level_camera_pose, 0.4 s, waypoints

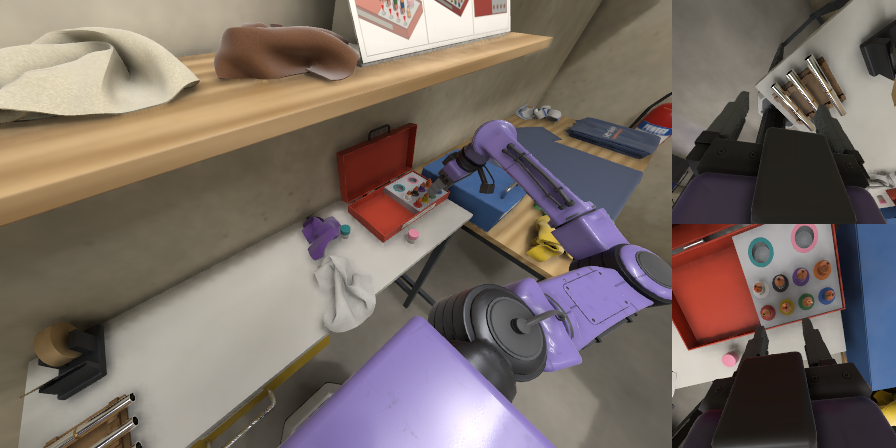R 321 446 552, -19 94 30, 85 0 53, 50. L -465 433 -101, 1 100 0, 21 0 98, 94. Base. Head -38 48. Camera 554, 0 74 67, 100 0 0
R580611388481594530585500553050 L384608225501600500521500598094 B500500500 E500500

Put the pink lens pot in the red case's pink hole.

R564617362484595528588500548050
